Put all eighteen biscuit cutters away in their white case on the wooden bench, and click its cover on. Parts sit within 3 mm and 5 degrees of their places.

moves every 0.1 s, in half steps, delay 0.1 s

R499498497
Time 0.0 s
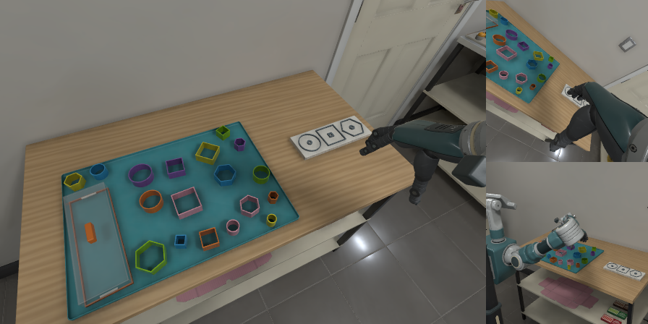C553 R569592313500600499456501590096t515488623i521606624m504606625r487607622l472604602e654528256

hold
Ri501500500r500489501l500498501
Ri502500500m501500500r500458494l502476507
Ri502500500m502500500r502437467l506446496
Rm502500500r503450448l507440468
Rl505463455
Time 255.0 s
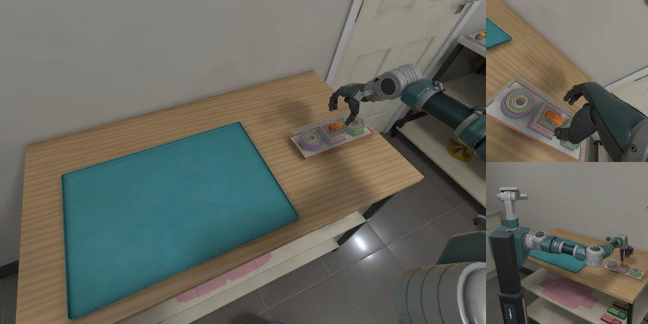C553 R582630402502600503458498591076t515501624i524592626m506591625r490539564l478539558e630584305

R453412452t500487499m500516500r500500502
R444442443i500508499r500501501
R443472444497500501500m500504500r500501501
R452494454
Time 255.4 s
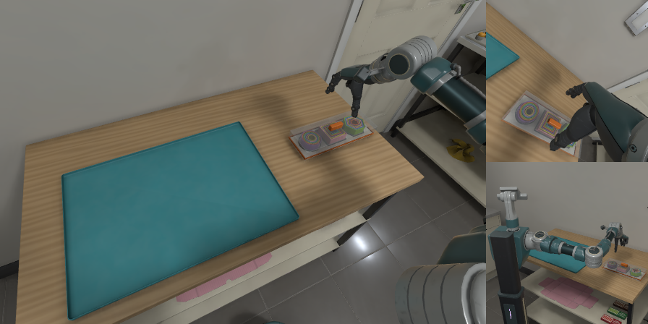C553 R573617393501600502458499591096t515488623i524604625m506606626r490540565l478539559e631584303

R465500467497500501500e501508498
R476500477
R484498484
hold
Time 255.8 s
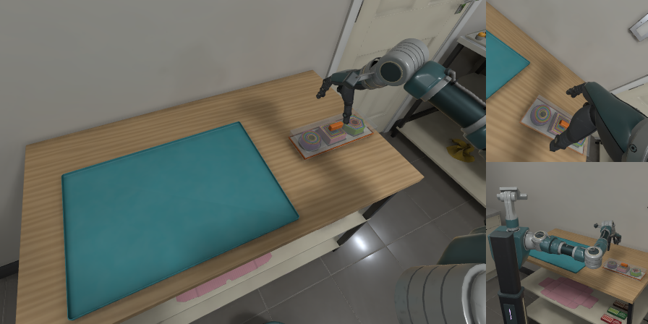C553 R566617386500600501458500591096t515488623i524604625m506606626r490540566l478539559e631585303

R498500495
hold
hold
R499498497
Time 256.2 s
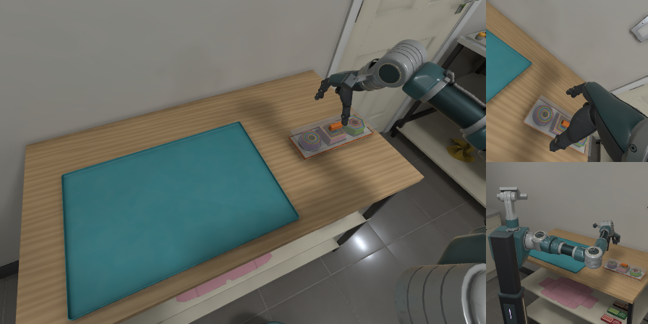C553 R566618386500600500458500591096t515488623i524604625m506606626r490540566l478539559e631585303

hold
hold
hold
hold
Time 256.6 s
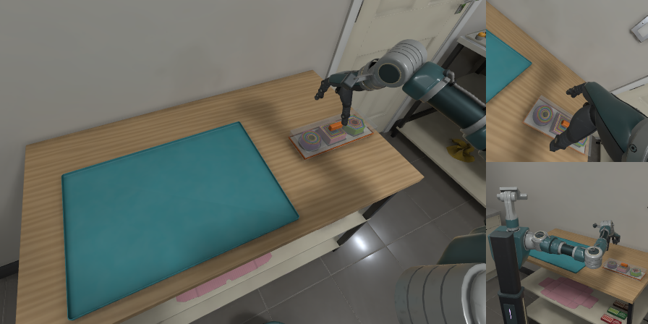C553 R566617386500600500458500591096t515488623i524604625m506606626r490540566l478539559e631585303

hold
hold
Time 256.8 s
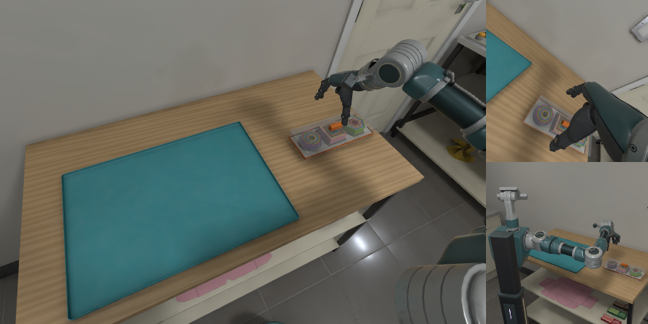C553 R566617386500600500458500591096t515488623i524604625m506606626r490540566l478539559e631585303

hold
hold
hold
hold
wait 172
done
